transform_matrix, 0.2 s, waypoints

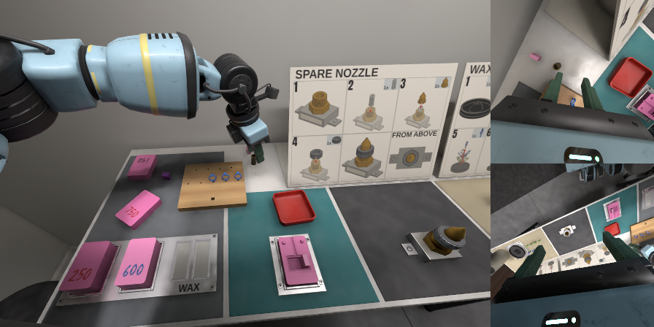R 297 -313 399, 0 0 -100, 0 100 0, 110. L 584 17 80, 15 -22 -96, -85 -52 -1, 37. Base. Head 6 45. Camera 212 8 408, 71 7 -71, 10 -100 0
right matrix: -1.000 0.000 0.003 0.297 0.000 1.000 0.001 -0.313 -0.003 0.001 -1.000 0.399; gripper: 0.110
left matrix: 0.502 -0.852 0.148 0.584 -0.824 -0.523 -0.218 0.017 0.263 -0.012 -0.965 0.080; gripper: 0.037
base: 0.000 0.000 0.000
head: 0.098 0.784

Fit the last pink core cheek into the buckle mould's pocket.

right matrix: -1.000 0.000 0.003 0.298 0.000 1.000 0.000 -0.313 -0.003 0.000 -1.000 0.399
left matrix: 0.356 -0.925 0.133 0.634 -0.875 -0.380 -0.300 0.033 0.328 -0.009 -0.945 0.080
head: 0.096 0.783
